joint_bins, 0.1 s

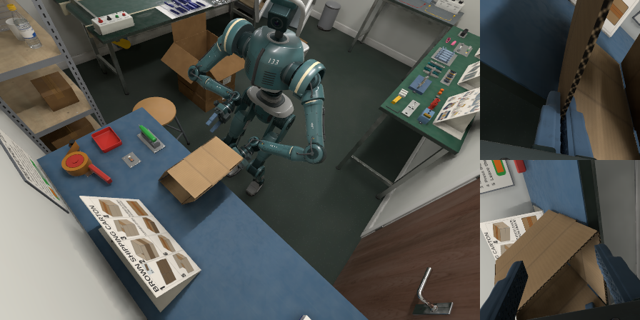R joints 30 33 -92 129 -40 -93 -3, 366 -67 106, 93 6 -36, -36 0 -93, 70. L joints 47 45 -100 112 -30 -64 -48, 473 142 38, 91 -14 -39, 5 -90 43, 3. Torso joints 431. Base. Camera 932 534 1019, -47 -32 -82, -68 72 11

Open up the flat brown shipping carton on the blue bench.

128 128 128 128 128 128 128 161 134 124 122 128 134 118 116 0 128 128 128 128
